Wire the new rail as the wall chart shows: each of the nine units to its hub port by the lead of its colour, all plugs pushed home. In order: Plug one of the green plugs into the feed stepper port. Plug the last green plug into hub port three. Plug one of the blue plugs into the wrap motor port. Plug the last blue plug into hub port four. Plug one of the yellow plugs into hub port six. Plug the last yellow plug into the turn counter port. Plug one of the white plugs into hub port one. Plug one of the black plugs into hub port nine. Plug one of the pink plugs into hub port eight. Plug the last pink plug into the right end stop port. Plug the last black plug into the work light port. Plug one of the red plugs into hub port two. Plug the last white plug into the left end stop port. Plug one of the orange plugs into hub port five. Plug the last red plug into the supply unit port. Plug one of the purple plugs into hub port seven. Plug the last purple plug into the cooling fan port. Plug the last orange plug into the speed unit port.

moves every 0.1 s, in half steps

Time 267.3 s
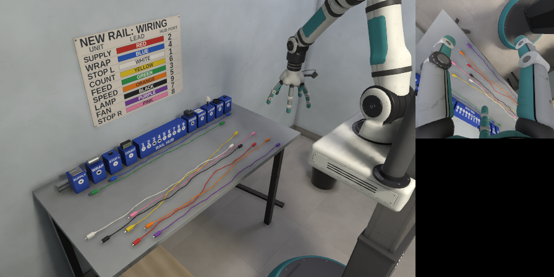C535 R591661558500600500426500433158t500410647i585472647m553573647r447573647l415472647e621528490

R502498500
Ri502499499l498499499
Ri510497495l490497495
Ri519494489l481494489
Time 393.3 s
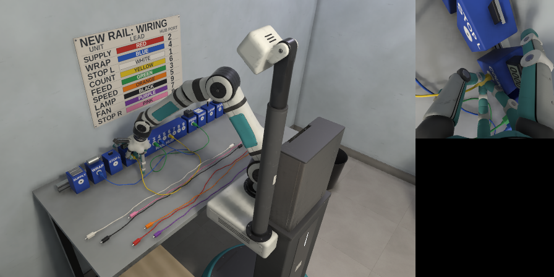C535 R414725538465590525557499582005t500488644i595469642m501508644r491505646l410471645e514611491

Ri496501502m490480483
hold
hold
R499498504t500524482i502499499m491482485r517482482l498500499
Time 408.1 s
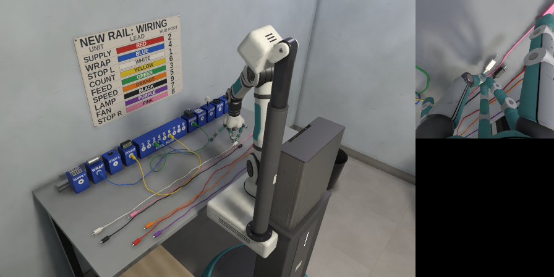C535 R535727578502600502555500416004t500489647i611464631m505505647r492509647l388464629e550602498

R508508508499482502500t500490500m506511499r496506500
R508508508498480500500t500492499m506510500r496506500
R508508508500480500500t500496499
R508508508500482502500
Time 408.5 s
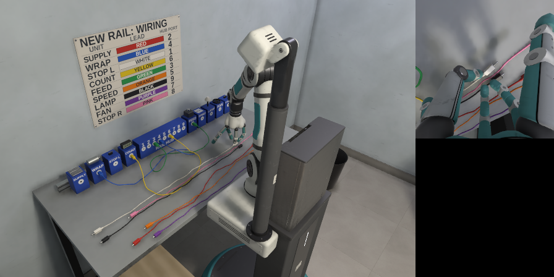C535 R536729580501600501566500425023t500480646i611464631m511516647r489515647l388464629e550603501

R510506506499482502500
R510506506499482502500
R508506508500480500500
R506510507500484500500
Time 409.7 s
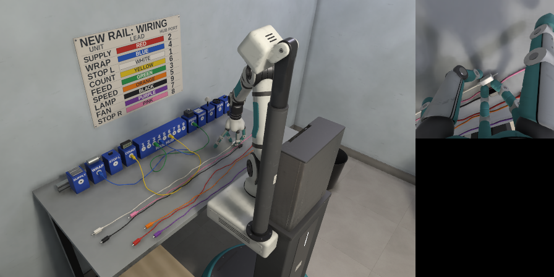C535 R536736584500600500577500436024t500480646i611464631m512516647r488516647l388464629e549606508

R479498513
R484496510
R495496503
R500490498502502500500t500497500m502502500r498503500
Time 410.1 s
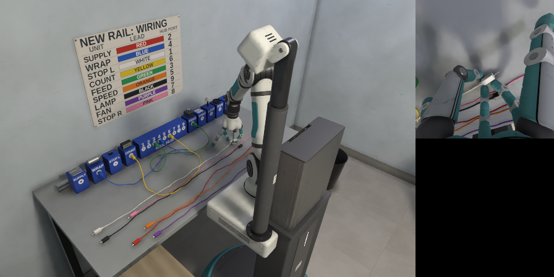C535 R533735586500600500577500436024t500480646i611464631m512516647r488516647l388464629e548606510

R496480493507508496500
R493474489511514493500
R493472487511516493500
R495472487511514493500
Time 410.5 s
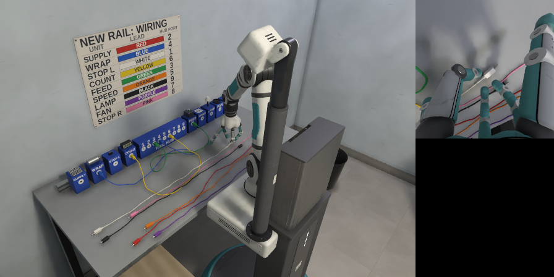C535 R531731584505600507571501430030t500477646i611464631m514518647r486519647l388464629e548604504

R495472487510514491500
R495478489509512494500
R497488495505506497500
hold
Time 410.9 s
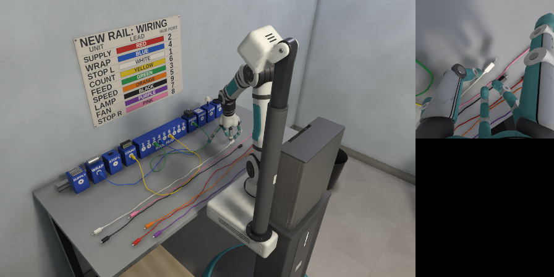C535 R530726582510599512565503424030t500477646i611464631m514518647r486519647l388464629e548602498

hold
R502500500
R506508501500498500500t500503500i501500499m498498500r502497500
R516528506498492500500t500502499m498498499r502498499l500500501
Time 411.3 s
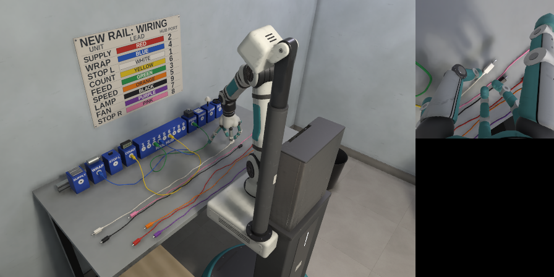C535 R531728583510599512567503425028t500479646i611464631m513518647r487518647l387464629e548602498

R518540508498490500500t500501500m499499500r501499500
R512538505500494500500i502499498r501499500
R504530501t500503499i502499498m498497499r502497499l502500502
R502518500t500500501m500499500r501499500l500500499
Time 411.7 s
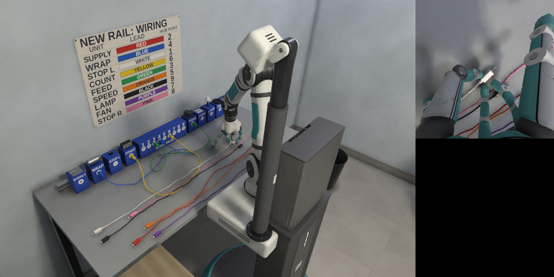C535 R533735584509599512569502428025t500480646i611464631m512517646r488516646l388464630e547604504

R502510500t500503500i502499498m498497500r502497500
Rt500503501m498497501r502497501l499500499
R500504500t500505500m497497500
Rt500505500i501500499m497496500r502497501l497499497
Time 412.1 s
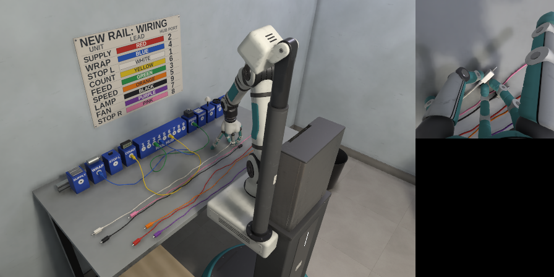C535 R533736584509599512569502428015t500484647i612463629m510513647r492512646l389464631e547605505

Rt500505500m496496500r502497501
Rt500505500m497496500r502497501
Rt500500499m497495500r498501501
R502506501t500503498m498498498r500499499
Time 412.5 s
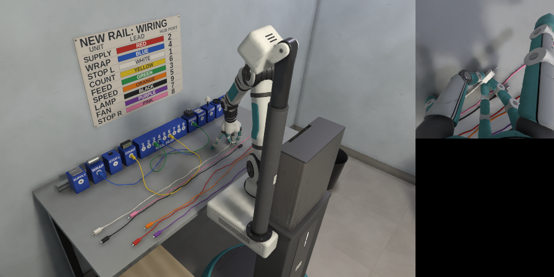C535 R533736584509599512569502428011t500486647i611464631m508510648r493510646l390464632e547605505

R502504501t500507496i500500499m496495496r502496497l499500499
R500496502t500511495i497501503m495494495r505494497l502501502
R500484500t500511494i494502505m495493495r505493496l505502504
R500468500t500509496i494502505r504494497l506502505
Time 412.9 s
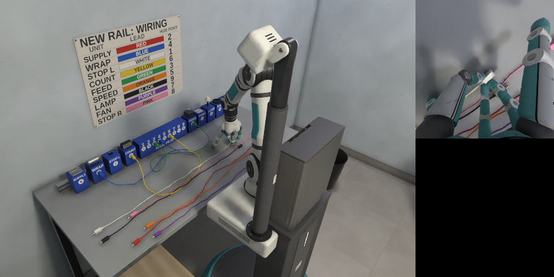C535 R533734584509599512569502428009t500488646i606466635m507510647r493510646l394466635e547604504

R502460500t500507496i494502505m496494496r503495497l506502505
R502458500i494502504l506502505
R502466500t500507496i496501503l504501503
R500482500
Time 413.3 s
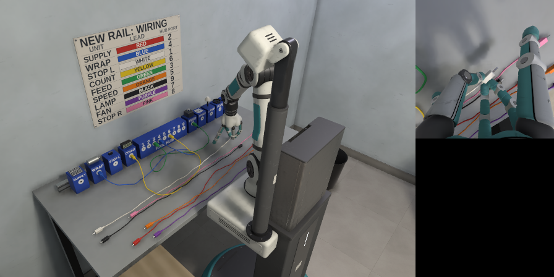C535 R533727584509599512569503428009t500487647i599468641m507510647r493510646l400468640e549602499

hold
hold
R501500498
R497492495500496502500
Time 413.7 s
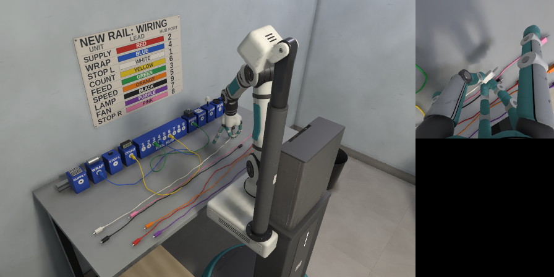C535 R533726584509599512570502428009t500487647i600467640m507510647r493510646l400468640e549602499

R485476491500492502500
R469464481499486504500
R447464470499476506500
R426472460501466506500
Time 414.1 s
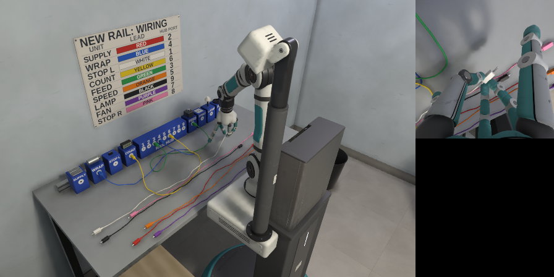C535 R524719579504599514579505439009t500487647i600467640m507510647r493510646l400468640e550601492

R408480452502458508500
R398486447502454510500t500508496m495494496r505494496
R392490444505452511500t500509495m494493495r505493495
R389494441507450511500t500510495
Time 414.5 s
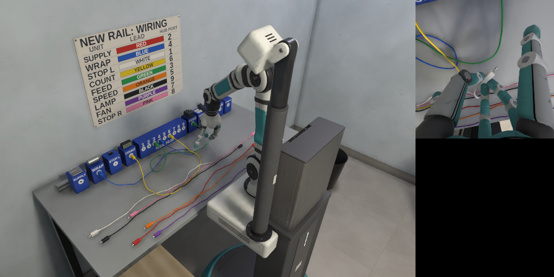C535 R500717567493598517595512471009t500487647i600467640m507510647r493510646l400468640e549600485

R387496441507450511500
R387498443509450512500
R388502445511450512500
R388504445513450509500
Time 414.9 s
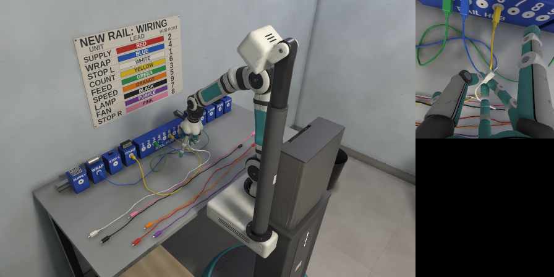C535 R475717555480596519598519510009t500488647i600467640m507510647r493510646l400468640e548599483

R386506446513452509500
R387508449515454509500
R393510456515456509500
R403512464515462509500
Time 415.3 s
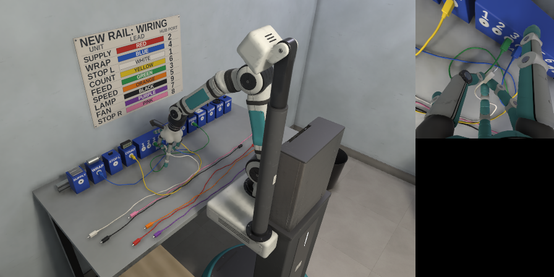C535 R453718545469593521589520541009t500488647i600467640m507510647r493510646l400468640e540601485

R417512473514468507500
R434514483510476506500
R450516498505484505500
R470514505503492503500
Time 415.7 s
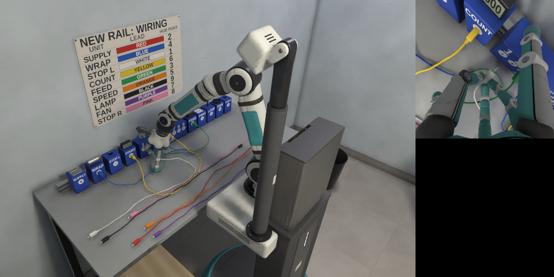C535 R436722542462590521579519559009t500488647i600467640m507510647r493510646l400468640e531603488

R488506503t499506496m496495497r504495497
hold
R502498500500500502500
hold
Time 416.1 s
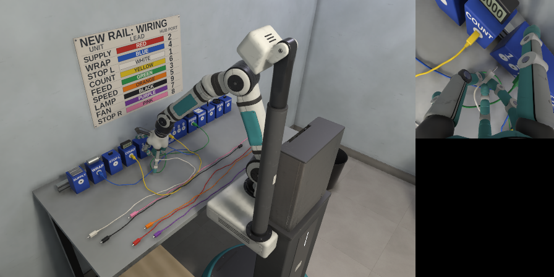C535 R435723542461590521578520559009t500487646i600467640m507510647r493510646l400468640e529604489

hold
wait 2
R505498503
hold
hold
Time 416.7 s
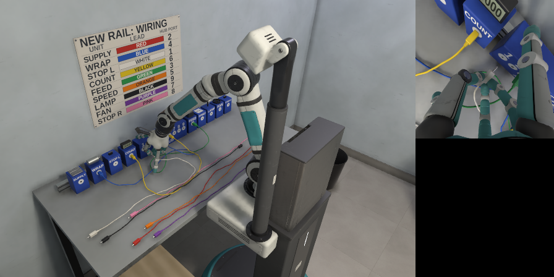C535 R435723542461590522578520559009t500487646i600467640m507510647r494510646l400468640e530604489

hold
R496498507502500500500t499506497m495496496r503495497
R491500513t500504498i501500499m496497497r502496498l499500499
R490506511500502502500t500503499i503499498m497498498r502497498l498499498
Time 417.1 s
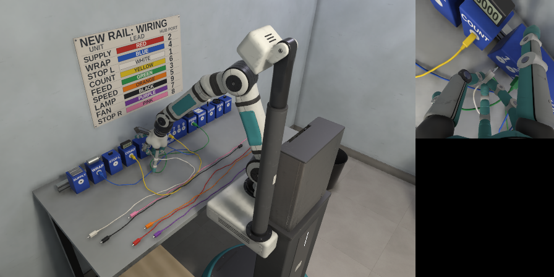C535 R434723543462590522578519559009t500487647i600467640m507510647r493510646l400468640e528604490

R494508510500502502500i504499497l496499497
R496512507i506498496l494498495
R499514504i505499496l493498495
R500508502i504499497m498498499r502498499l494498495
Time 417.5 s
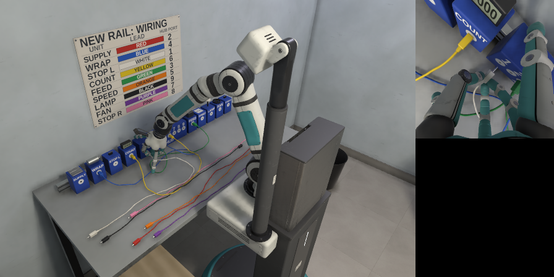C535 R432726545461589523579519559010t500487647i603466637m507510647r493510646l399467639e525606492

Rl494498495
Ri501500499
Rt500503499i501499499l495498496
Ri502499498r501497499
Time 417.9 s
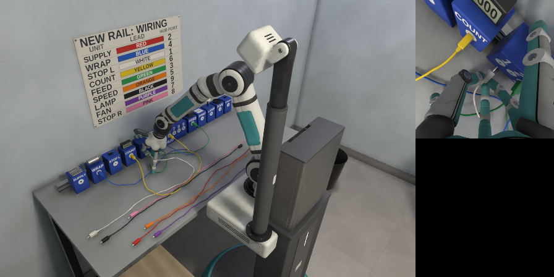C535 R432726545461589523579519559010t500487647i605466636m508511647r493511646l397467638e525606492

R497500503502502501500i501500499m498498499
R493502506502504501500
R492500508i499500501l498500498
R494496510
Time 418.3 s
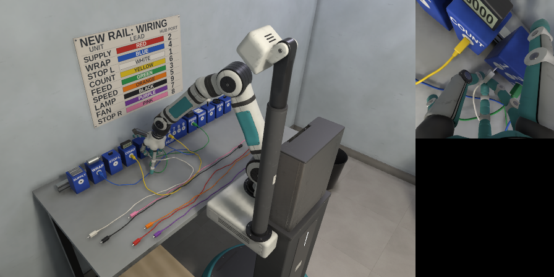C535 R430727546461589524580519557010t500487648i607466635m508511647r493510647l393465634e524607492

R498494507498500499500
R499490504496500499500i502500498r501498498
R501488504495500497500
R501488504497500497500
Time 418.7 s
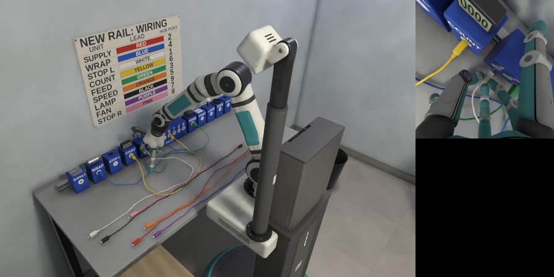C535 R430725547463590522580519557010t500487647i605466636m507511647r492510646l396467637e523607493

R501488504497498497500
R501488504495498497500
R501492504l496498496
Ri504498496
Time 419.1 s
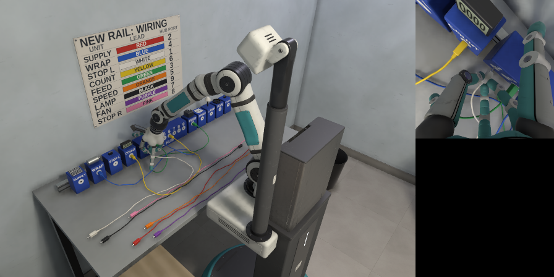C535 R430724547465592519580519557011t500487647i604466637m507511647r492511646l396466637e523607494

hold
Rr503498499
Rt499505497m498496498r504496498
R503498503502498500500t499513493i504499497m494490494r508491494l496499497
R503498503502494500500t499521486i502500498m489484488r512485488l498499498
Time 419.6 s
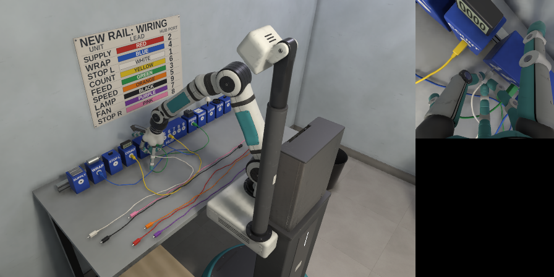C535 R430724548465592519579518558009t500488647i605466636m506510647r493510646l395466636e523607494

R499498506t499525482i499500501m487481484r515482484l501500501
R496498507i496501503m487480484r513482486l504501503
R494496508500500502500i494502504l506502504
R492496510i496501503l504502503
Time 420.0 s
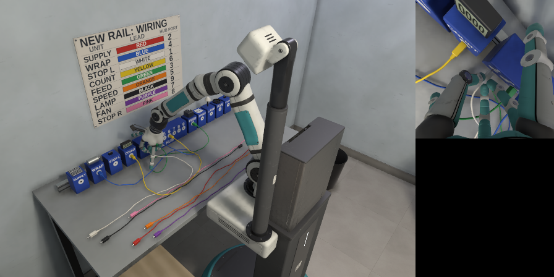C535 R429724549465592518578518559007t500489646i601467639m506510646r493510646l399467639e523607494

R494496510i496501502l504502503
R492496510i496501503l505502503
R489496513i497501502l504501502
R487496515i497501502
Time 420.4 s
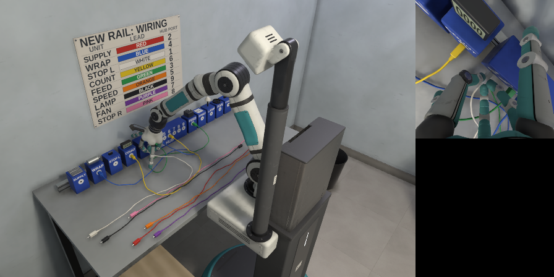C535 R428724549465592518578518560008t500489646i598468641m505511646r492510646l404469642e522608495

R487496515i501500499l503501501
R491498513l504501502
R491498515m489480485l505501502
Rl505501502
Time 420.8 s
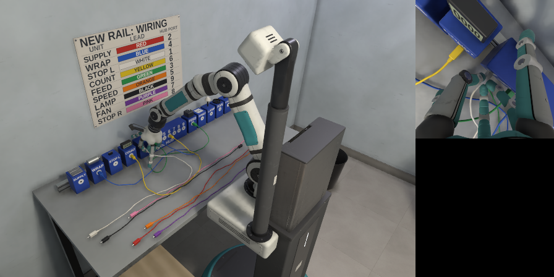C535 R428724550465592518578518560008t500489646i595469643m504511646r491509646l409470644e521609496

hold
R491498513
R500500502500500500500
hold
hold
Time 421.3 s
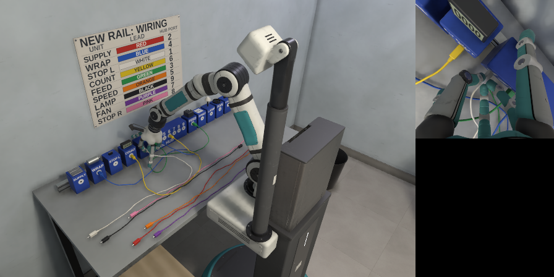C535 R428724550466592517578518560007t500489646i595469643m505510646r492509646l411471645e521608495

hold
R502498500500500500500
hold
hold
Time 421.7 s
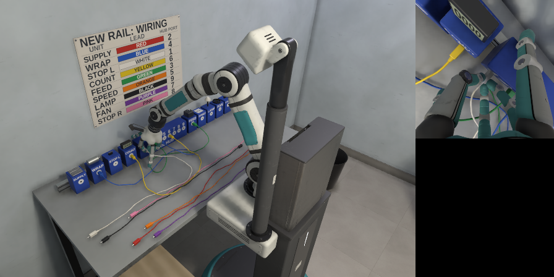C535 R428724549466592517578518560007t500489646i595469643m505511647r492510646l411471645e521608495

hold
R502498500
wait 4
R501498504t500521485i508498495m489482486r513484487l498500500
R494498510502500501500t500511492i506498496m495490492r507491493l491497495
R491496515503502503500t500498499i511496492m503500498r500501499l486496492
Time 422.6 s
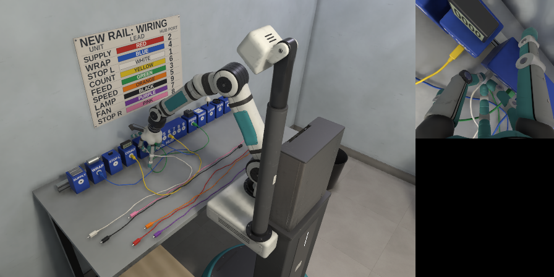C535 R428724550466592517578518560008t500489646i597469642m505511647r492509646l409470644e521608495

Rt500492500i514495488m507505500r498506500l484495489
Rt500492501i512496490m508505501r499506501l485495489
Rt500493501r500504500l490497492
Rt500498501i506498494r499502500l493498495
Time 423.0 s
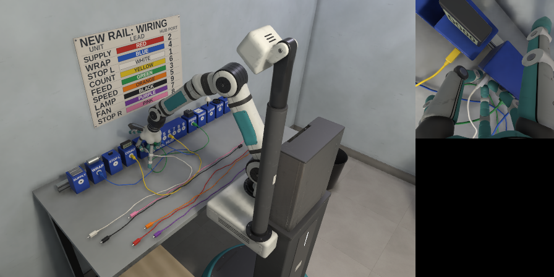C535 R426724551465592519579518559019t500481646i608465633m507513645r489515647l392465633e521609496

Ri504499496m506504502r499500500
R502496501t500501500m507504503r500499500
R504490499t500501500i502499498
R505482497t500499500m509505503r499501500
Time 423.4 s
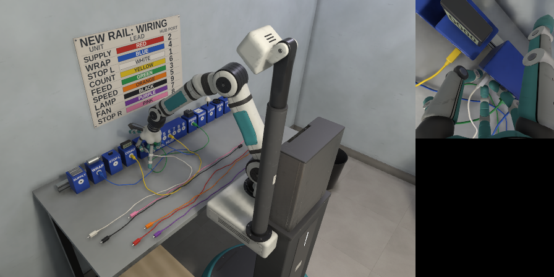C535 R427724551465592519579518559022t500480647i610464632m508515645r488516647l388464630e521608496

R509472494m509504502
R511466485500496500500t500497500i504499497m508504501r498503500
R509462469501490498500t500497500m506503501
R504466450503484495500i502500498m499500499
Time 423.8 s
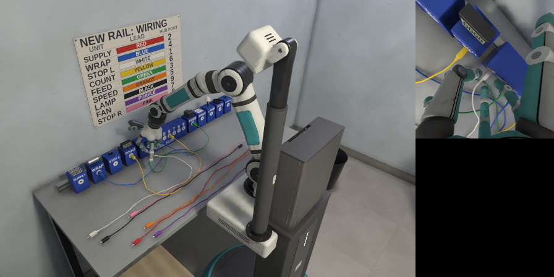C535 R428717547465592518577517562032t500478647i612463630m518520648r487518647l389464631e525606492

R497474429504476491500i501500499m496499499l498499498
R490480410505468488500m495498499
R485486395505460486500
R482492385505456486500
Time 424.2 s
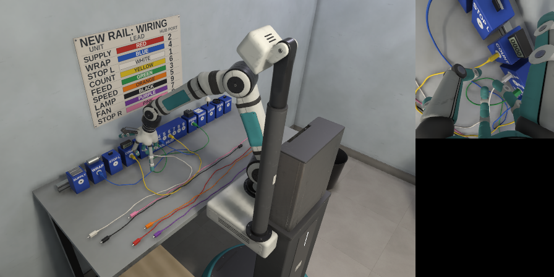C535 R426712528469594514561509579031t500477647i613464629m514519647r486519647l387463629e528604486

R482498383505452486500
R479500382503452487500
R477502380502452489500
R477504380502450489500
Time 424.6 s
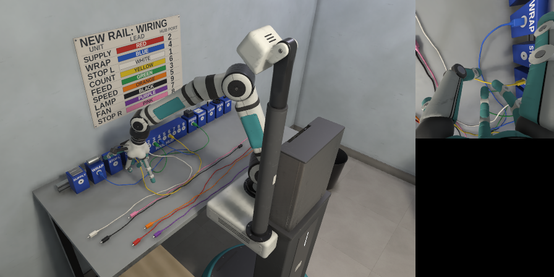C535 R421713501474596507529501596030t500477647i613464629m514519647r486519647l387463629e526604480

R477508380502450489500
R475508381500450492500
R475510382500450492500
R475512382499450494500
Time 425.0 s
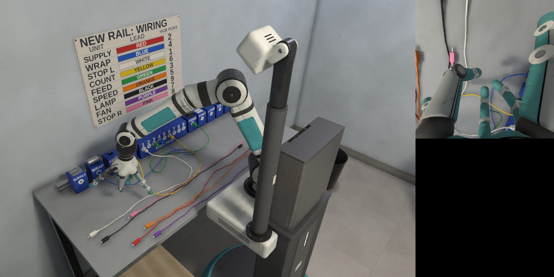C535 R415715474480598501491498600030t500477647i613464629m514519647r486519647l387463629e519607474

R475516382499450494500
R477518388499452494500
R477520398497456497500
R483522414495462497500
